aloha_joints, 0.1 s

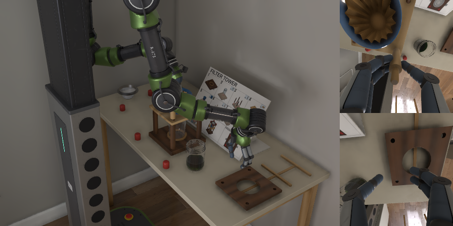R joints 37 5 74 32 -104 54, 402 -392 112, 0 0 -100, 0 -100 0, 58, tips 0 -38 145, 12 37 146, -12 37 146. L joints -48 -10 119 21 -76 146, 297 -75 282, 1 2 -100, 13 -99 -2, 14, tips 0 16 144, 12 -15 146, -12 -14 147. Torso joints 824. Base. Camera -596 -1386 1170, 48 71 -52, 83 -56 0
[-0.842, -0.175, 2.080, 0.366, -1.329, 2.556, 0.11, 0.000, 0.016, 0.144, 0.012, -0.015, 0.146, -0.012, -0.014, 0.147, 0.647, 0.093, 1.292, 0.560, -1.814, 0.941, 0.46, 0.000, -0.038, 0.145, 0.012, 0.037, 0.146, -0.012, 0.037, 0.146, 0.824, 0.000, 0.000, 0.000]

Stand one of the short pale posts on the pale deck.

[-0.842, -0.180, 2.065, 0.368, -1.310, 2.548, 0.00, 0.000, 0.004, 0.140, 0.012, -0.003, 0.142, -0.012, -0.002, 0.142, 0.647, 0.093, 1.293, 0.560, -1.814, 0.941, 0.46, 0.000, -0.038, 0.145, 0.012, 0.037, 0.146, -0.012, 0.037, 0.147, 0.824, 0.000, 0.000, 0.000]
